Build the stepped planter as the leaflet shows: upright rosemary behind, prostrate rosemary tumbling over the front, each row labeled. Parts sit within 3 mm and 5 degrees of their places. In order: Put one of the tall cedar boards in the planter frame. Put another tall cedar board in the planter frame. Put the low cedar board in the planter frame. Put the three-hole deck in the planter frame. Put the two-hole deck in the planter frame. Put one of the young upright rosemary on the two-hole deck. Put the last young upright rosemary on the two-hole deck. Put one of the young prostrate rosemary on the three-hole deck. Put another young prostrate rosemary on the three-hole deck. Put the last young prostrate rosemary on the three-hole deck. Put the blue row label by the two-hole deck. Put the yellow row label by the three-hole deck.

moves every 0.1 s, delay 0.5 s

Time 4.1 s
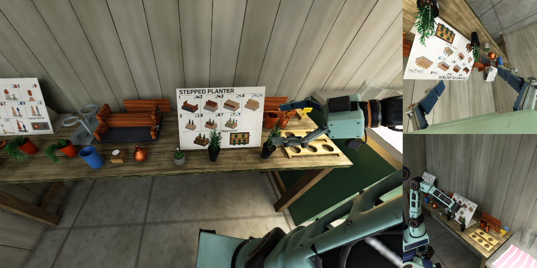C545 R560574338428552546455517412138e546502257

hold
R500498500
R500494500e500494500
R500488500e500487500
R500482500e500481500
R500478500e500480500
R500474500e499479499
R500476500e499480499
R500479500e500480500
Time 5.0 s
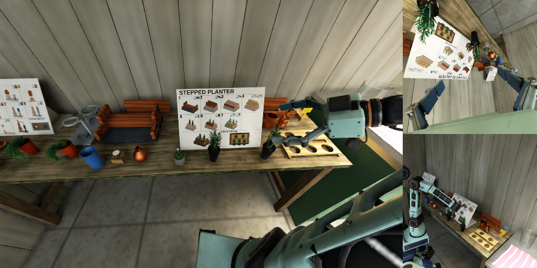C545 R560574338428552546455517412138e546503257

R500482500e501480501
R500481500e501480501
R500480500e500480500
R500479500e500480500
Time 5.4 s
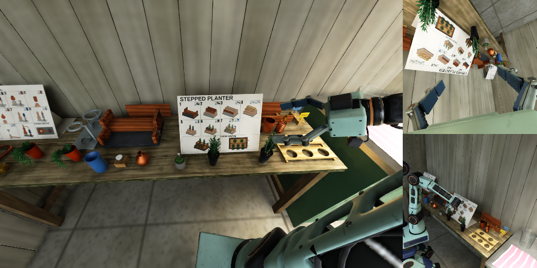C545 R560573338428552546455517412138e546503257

R500481500e500480500
R500481500e501480500
R500479500e500480500
R500480500e500480500
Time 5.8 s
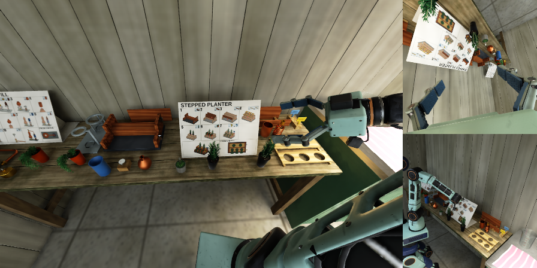C545 R560573338428552546455516412138e546503257

R499480500e500480500
R500481500e501480501
R501482500e501480501
R500484500e502479501
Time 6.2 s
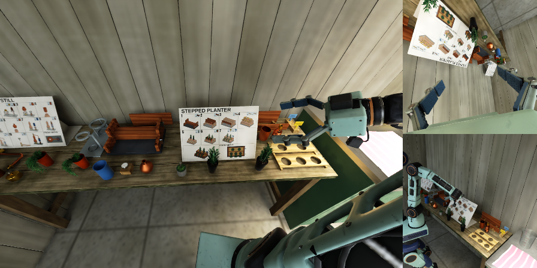C545 R560573338428552546455517412138e546503257

R500489500e502483502
hold
hold
R500499500
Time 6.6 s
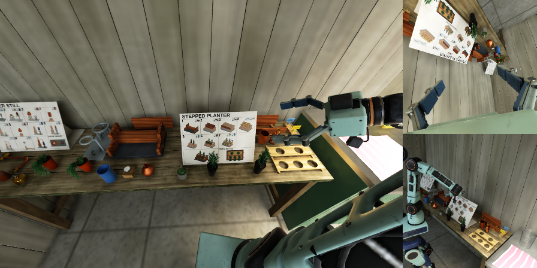C545 R560573338428552546455517412138e546503257

hold
hold
hold
R500501501500499499500
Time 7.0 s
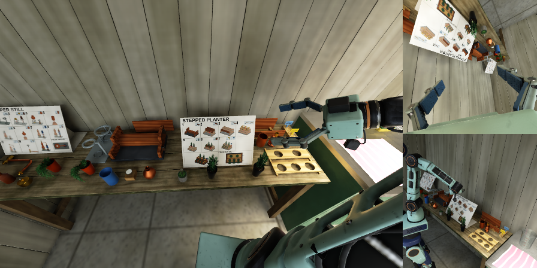C545 R560575338428552546456517412138e546502258

R498505502501497497500
R496510504502494494500
R495515506503491490500
R494521508505487486500
R492526511507483483500
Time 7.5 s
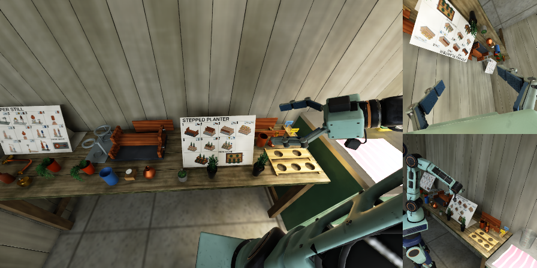C545 R560574338428552546456517412138e546502258

R490529513508479480500
R490531515510475477500
R489532517512471476500
R488532521514467475500e496502516
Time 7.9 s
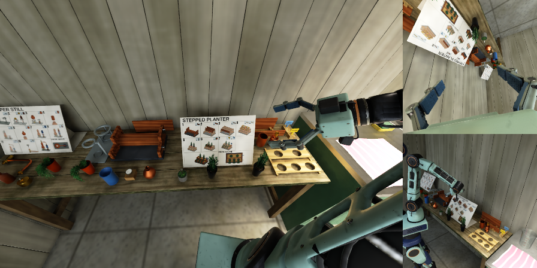C545 R558580340430559540468524409138e547502259

R486531525516463473500e493502517
R482529530518459472500e492502517
R481525533519457473500e491503516
R476521537520454474500e488504517
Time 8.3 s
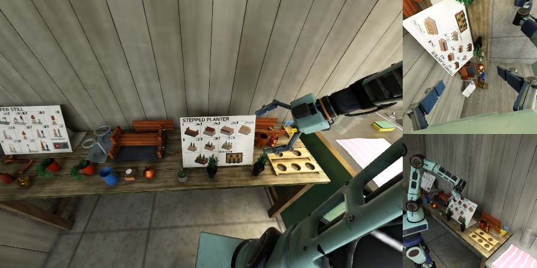C545 R554593346439575527511541409138e549503263

R468516540521453475500e486504516
R462511541521453476500e484503514
R455507541521452477500e482504514
R448503540521453479500e481504512
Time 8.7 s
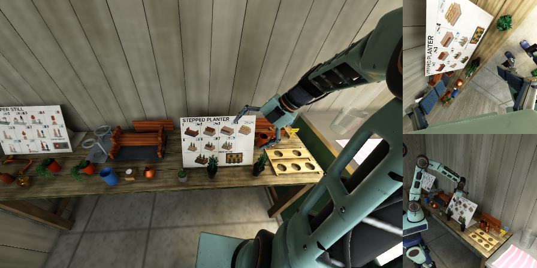C545 R547606358460590517572543446138e547504271

R444500535520456481500e481504509
R441496530519459483500e481503507
R441495524518462485500e482503506
R443494519517466487500e484503504
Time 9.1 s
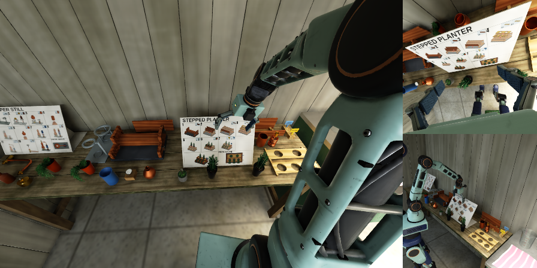C545 R532613375481595524597514521138e541506279

R448494513515471489500e486503503
R457494508512478492500e489502501
R466495505509483494500e491501501
R477496503506489497500
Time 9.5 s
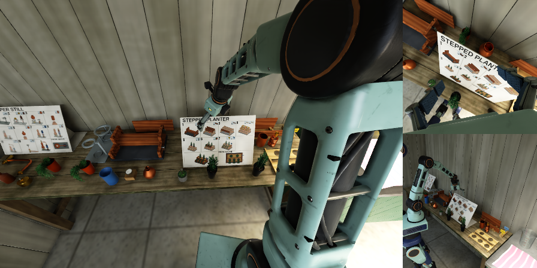C545 R508613389486590540563477574138e533508284

R488498501503494499500
hold
hold
hold
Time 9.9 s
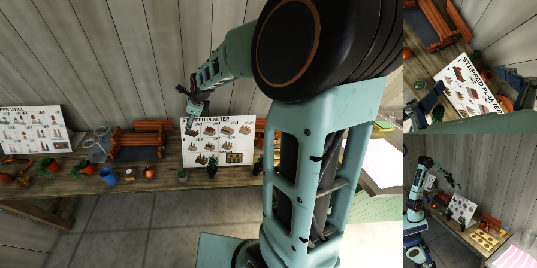C545 R485610395481583552522452585138e526509286

hold
R500500500 B505502503
B516507510
B529514518
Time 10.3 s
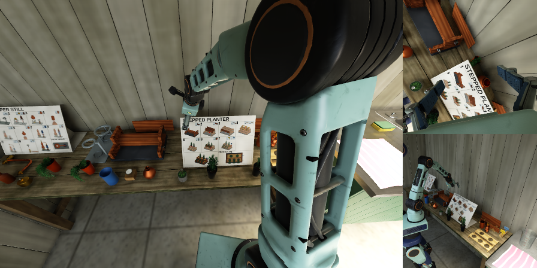C545 R482610395479582553516449585138e525509286

B539519524
B548523529
B553525532
B554526533
B552525532
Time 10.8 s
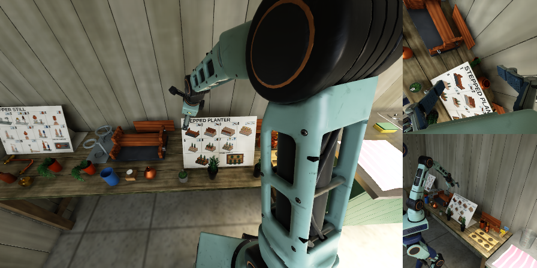C545 R482609395479582554517449584138e525509287

B548523530
B540519525
B527513517
B515508510
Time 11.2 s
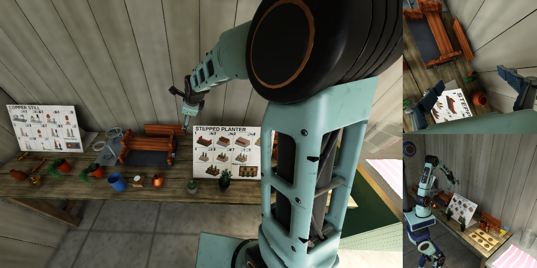C545 R482610395479582553517449585138e525509286

hold
hold
hold
hold
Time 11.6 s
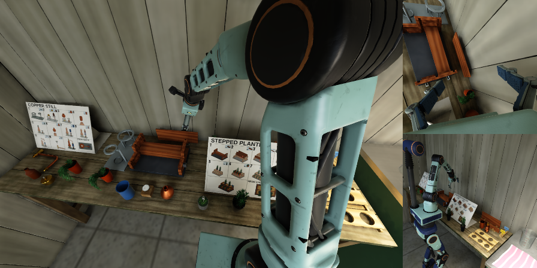C545 R482610394479582553517450585138e526509286

hold
hold
R496510504497501497460
R492523508493502495460
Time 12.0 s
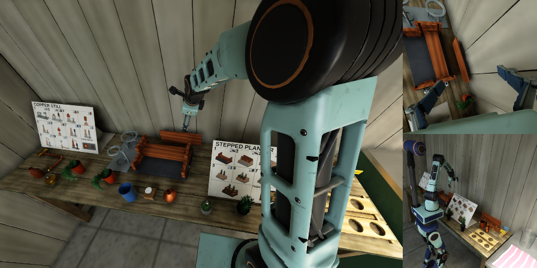C545 R482610395479582553517449585138e525509287

R486536513489502492460
R485544516487503490460
R485548517487503490460
R486549516489503491466
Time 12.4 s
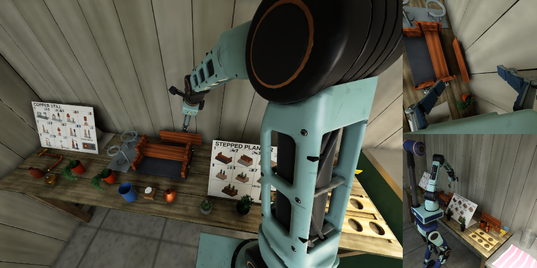C545 R482610395479582553517449585138e525509286

R489550516490503493500
R491547515493502494500
R495538511496501497500
R497526507499500499500
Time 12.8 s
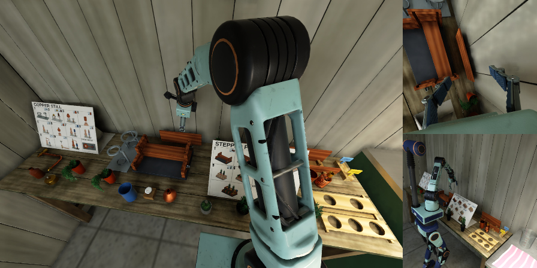C545 R476624400490591540515461591099e515519301

R500514504500500500500
R500508502
hold
R500501501
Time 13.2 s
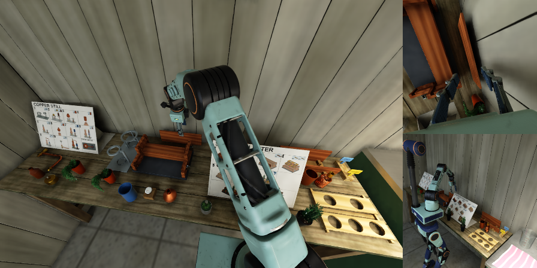C545 R471648407503597524514475596065e503543319

hold
hold
R500510502
R499519504
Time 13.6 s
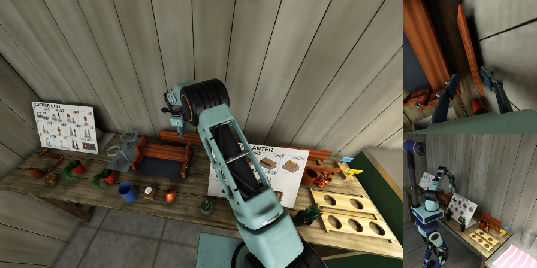C545 R471654408504597523514476596065e502546321

R499523505
R500519505
R500513504
R500508502
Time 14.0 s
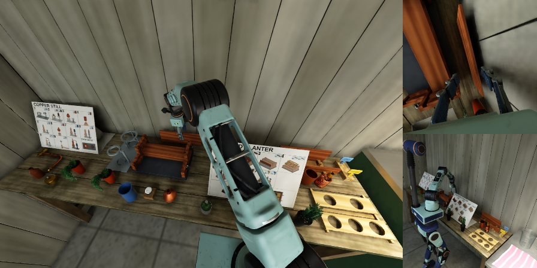C545 R471654409504597524514476596065e502547321

R500504501
hold
hold
R500500499500500500460
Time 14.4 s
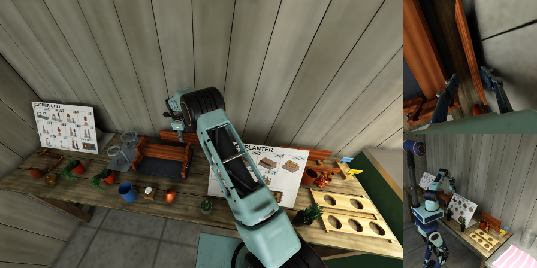C545 R471663411504597524514476596065e501553324

R500500500500500500460
R500500500500500500460
R500500500500500500460
R500500500500500500460
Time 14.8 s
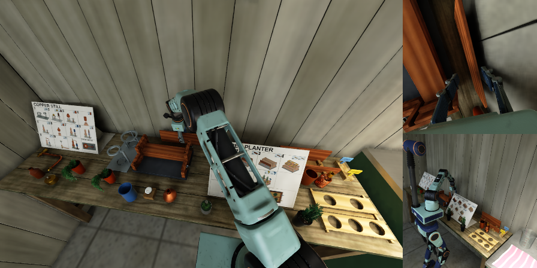C545 R471665411504597524514476596065e501554325

hold
R500500500
hold
hold
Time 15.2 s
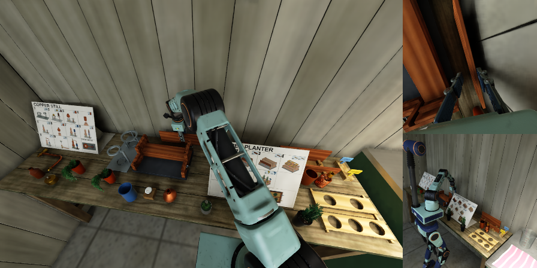C545 R471665411504597524514476596033e501554325

hold
R500489500
R500477500
R500464500
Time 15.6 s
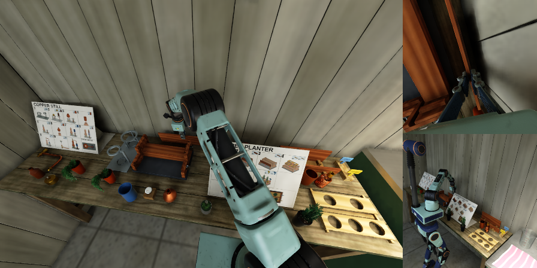C545 R471665411504597524514476596008e501554325

R500455500
R499450500
R498452498499501500500
R493455495497501500500
R488459491495501501500
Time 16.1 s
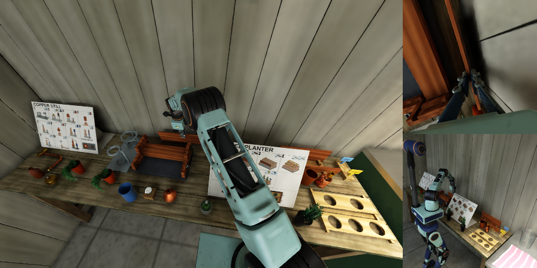C545 R471660411504597524514476596008e502552324

R480469485492500502500
R474481479490500503500
R471494477489501503500
R472503477489501503500
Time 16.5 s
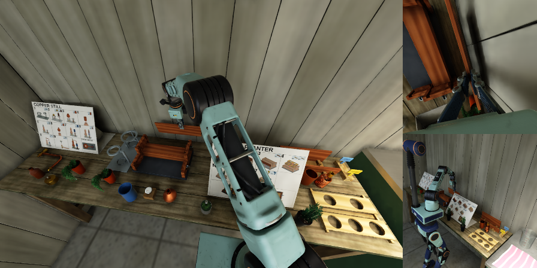C545 R470637410504597523515477596008e504542319

R480510484492501502500
R489512492496500501500
R496510497498500501500
R499507499
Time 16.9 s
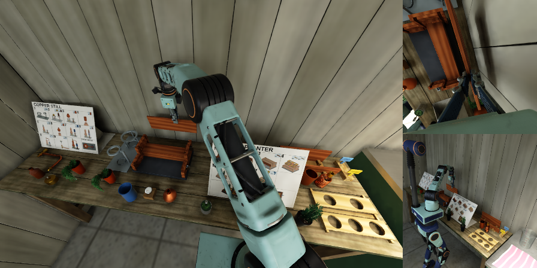C545 R462626404501599513516487598008e503543319

R501504500
hold
R500499500
hold
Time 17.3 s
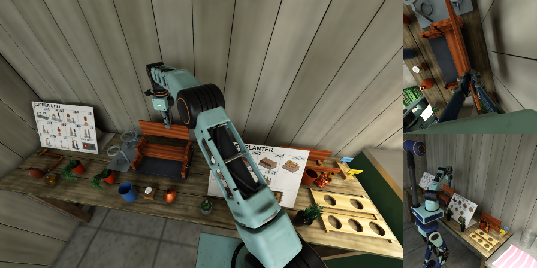C545 R454629397499600501517499599008e500549321

hold
R500502501501500500500
R499504503
R499505502
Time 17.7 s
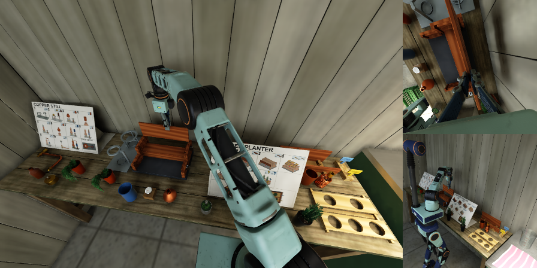C545 R453631397498600500517500599008e500550322

R500506501
R502504500
R503503499
R501504499500500499500
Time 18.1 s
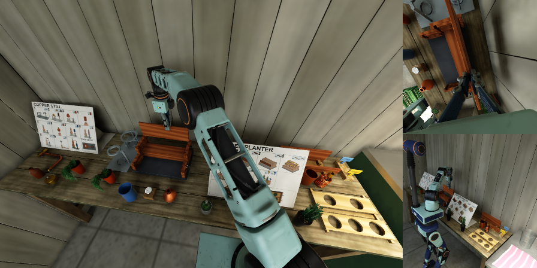C545 R453632397498600501517499599008e500550322

R498505500500500498500
R498504500
hold
hold
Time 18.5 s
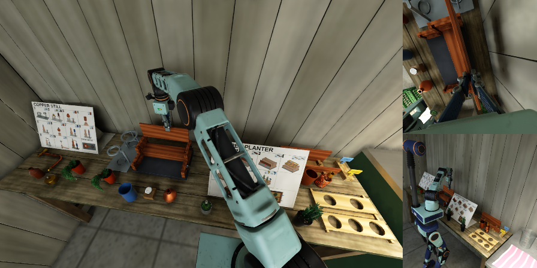C545 R454634398498600501517499599008e499551322

hold
hold
R500510500
R500521500
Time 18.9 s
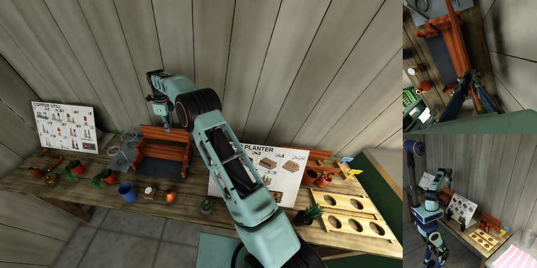C545 R453636397500600501517499599008e498552322

R499528500
R499528500e494510502
R500529500
R500529500
R500525500
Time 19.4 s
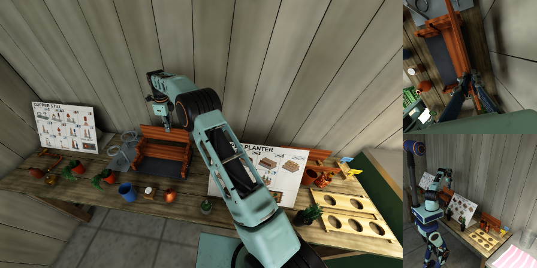C545 R453637398500600501517499599008e498553323

R500521500
R500514500
R500508500
hold
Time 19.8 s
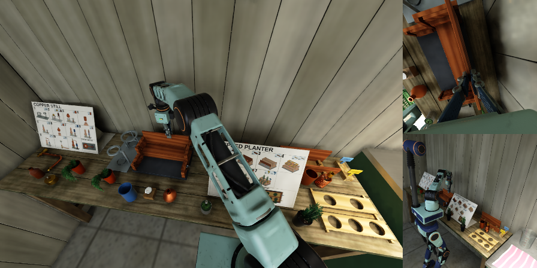C545 R453650398500600501517499599008e496557324

hold
R500501500500500500514
hold
hold
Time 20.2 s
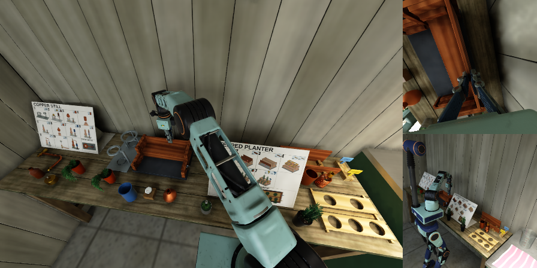C545 R453659397500600501517499599008e496561325

hold
R500498500
R500489500
R502479499
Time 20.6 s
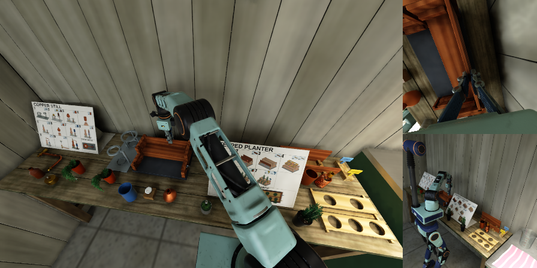C545 R453660398500600501517499599010e496562325

R510474499501500500500
R521476498502500500500
R536481496503500499500
R547488494503500499512
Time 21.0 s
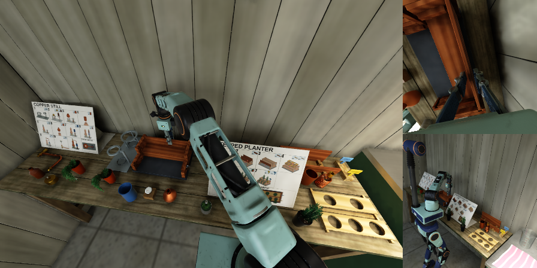C545 R453660398500600501517499599022e496562325

R554494494504500499500
R555497495504500499500
R553499494504500499500
R553499494504500500500
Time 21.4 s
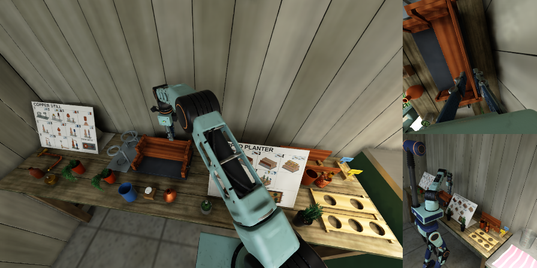C545 R459649397500600504517496599022e501548321

R555499494504500499500
R555499495504500499500
R554500495504500499500
R552500495503500499500
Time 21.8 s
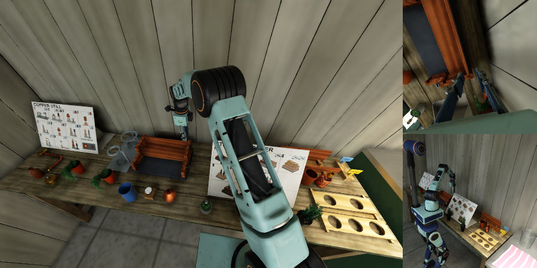C545 R482646395501599510517490598034e513533316

R552499495503500499500e521489492
R555500495503500499500e522490492
R554500495503500500500e524492493
R554500495503500500500e527494493
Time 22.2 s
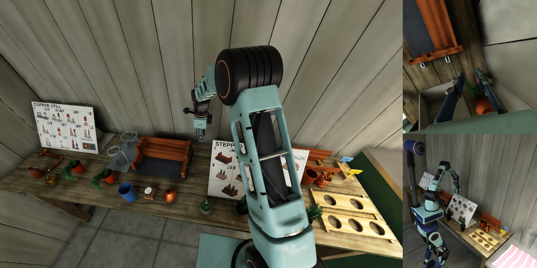C545 R503646393502599516517484597034e521527312

R552499495
R553499494501500499500
R555499494
R553500495
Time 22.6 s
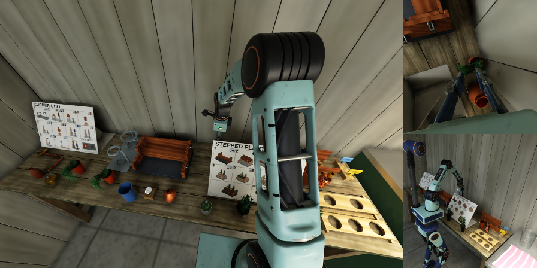C545 R527646391503598522516478596034e531522308

R553500495
R552500495499500500500
R554500495498500500500
R554500495498500500500
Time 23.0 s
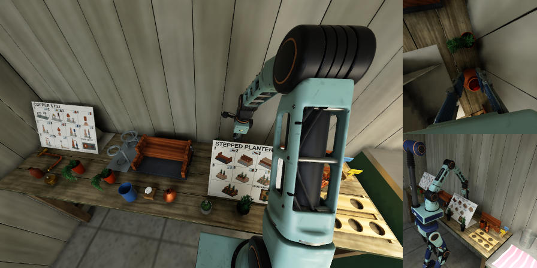C545 R551646389503597525516475595034e544520306

R554500494498500500500
R554499494498500500500
R554500495497500500500
R554500495497500500500e523515504
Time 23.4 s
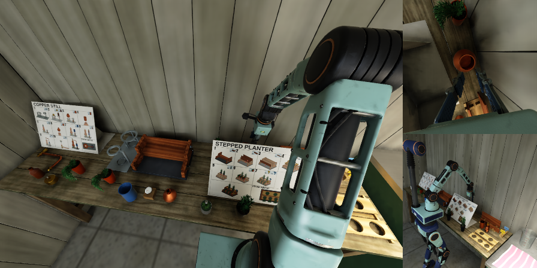C545 R574646386503597524516476596034e557521304

R554500495498500500500
R554500495498500499500
R554501494497500499500
R553502495497500500500
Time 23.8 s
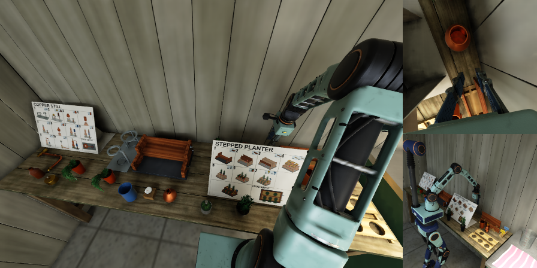C545 R598646384502598521516479596034e569525304

R552505495498501500500
R548509495498501500500
R535512497
R522514498499500499500
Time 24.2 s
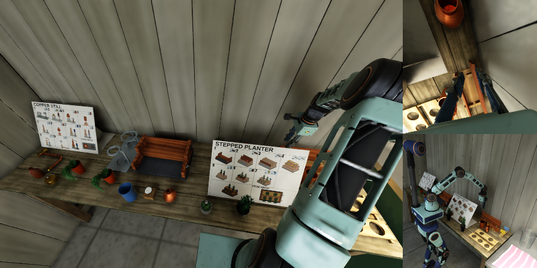C545 R621646382502599517516483597034e580532305

R509511499
R503507500
R501504500
hold
